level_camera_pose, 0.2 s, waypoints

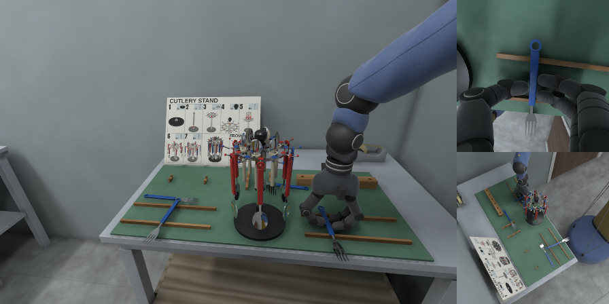R 253 481 493, 0 100 0, 100 0 -8, 13, tips 0 -19 158, 15 17 161, -15 17 160. Base. Camera 504, -2 44 90, 100 5 0
R563620373500600500600500492013t500500500i500500500m500500500 B500500500

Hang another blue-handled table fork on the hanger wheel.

R563620373500600500600500492009t500503500i500496499m500497500
